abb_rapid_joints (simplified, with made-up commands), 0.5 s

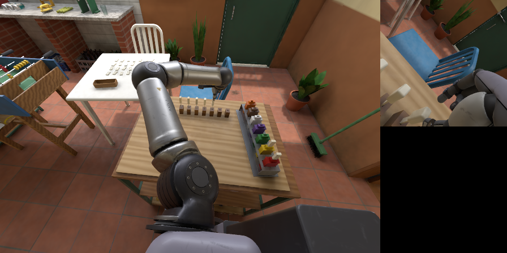R joints 118 54 -95 97 113 -55 -75, -19 -670 930, 0 0 -100, -2 -100 0, 16, tips 13 19 104, 12 60 106, 5 36 62, -8 34 55. Torso joints 753. Base. Head -85 52. Camera 56 -78 1419, 5 -61 -79, -100 -9 0
MoveAbsJ [118.2,53.5,-95.4,96.5,113.1,-55.0,-75.0], v10, fine, tool0;
g_MoveTo 16.3;
Set_thumb [12.7,19.3,104.2];
Set_index [12.4,60.2,105.5];
Set_middle [5.2,36.2,61.9];
Set_ring [-8.2,33.7,55.1];
Set_torso [753.0];
Set_base [0.0,0.0,0.0];
Set_head [-85.0,52.0];

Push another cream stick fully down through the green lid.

MoveAbsJ [118.3,55.8,-91.3,95.8,115.9,-52.5,-78.9], v50, fine, tool0;
g_MoveTo 11.8;
Set_thumb [12.7,23.3,104.2];
Set_index [12.4,55.1,105.5];
Set_middle [4.8,36.5,61.8];
Set_ring [-8.7,34.0,54.9];
